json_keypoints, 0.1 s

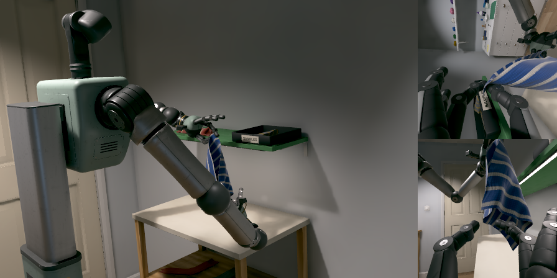R 513 -99 172, 9 90 43, 99 -11 1, 28, tips 0 -24 145, 23 102 130, 0 22 147, -23 102 130. L 566 -43 407, 17 -94 -31, -6 30 -95, 0, tips 0 6 145, 23 -77 145, 0 -6 148, -23 -77 145. Base. Camera -576 -1282 701, 66 73 -18, 74 -67 -6
{"right": {"points": [501.9, -206.8, 120.3, 489.1, -96.6, 171.8, 536.9, -101.7, 172.3], "thumb": [0.0, -23.9, 144.8], "index": [23.0, 102.0, 129.8], "middle": [0.0, 21.9, 146.7], "ring": [-23.0, 102.1, 129.6]}, "left": {"points": [545.4, 69.5, 443.5, 565.6, -39.8, 397.2, 566.7, -45.9, 416.2], "thumb": [0.0, 5.5, 144.8], "index": [23.0, -77.4, 145.0], "middle": [0.0, -5.8, 148.1], "ring": [-23.0, -77.4, 144.9]}, "base": [0.0, 0.0, 0.000]}

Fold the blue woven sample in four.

{"right": {"points": [501.8, -206.8, 120.3, 489.3, -96.5, 171.8, 536.7, -101.6, 172.3], "thumb": [0.0, -24.1, 144.5], "index": [23.0, 102.6, 128.8], "ring": [-23.0, 102.4, 129.3]}, "left": {"points": [545.4, 69.3, 443.6, 565.6, -40.0, 397.2, 566.8, -46.0, 416.2], "thumb": [0.0, -15.5, 132.5], "index": [23.0, -78.2, 144.9], "middle": [0.0, 28.6, 124.8], "ring": [-23.0, -77.4, 144.6]}, "base": [0.0, -0.1, 0.000]}
